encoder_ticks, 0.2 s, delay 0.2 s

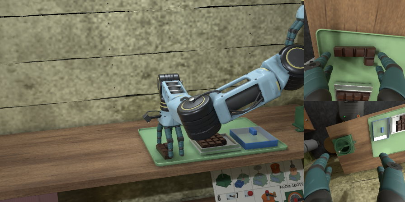R joints 130 -8 -112 48 137 -98 -38, 485 50 343, 0 0 -100, 0 100 0, 112, tips 19 -66 131, 19 66 131, -19 66 131, -19 -66 131. L joints -40 60 45 103 -113 96 10, 305 556 28, 0 0 -100, 95 32 0, 108, tips 19 62 131, 19 -62 131, -19 -62 131, -19 62 131. Torso joints 699. Base. Camera -886 570 535, 96 3 -28, 2 -100 -4
3525,1961,771,2600,3603,930,1611,112,19,-66,131,19,66,131,-19,66,131,-19,-66,131,1592,2725,2557,3225,767,3136,2161,108,19,62,131,19,-62,131,-19,-62,131,-19,62,131,699,0,0,2048

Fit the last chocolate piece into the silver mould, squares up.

3525,1961,771,2600,3603,930,1611,112,19,-66,131,19,66,131,-19,66,131,-19,-66,131,1593,2725,2547,3221,764,3125,2159,109,19,62,131,19,-63,131,-19,-62,131,-19,62,131,699,0,0,2048
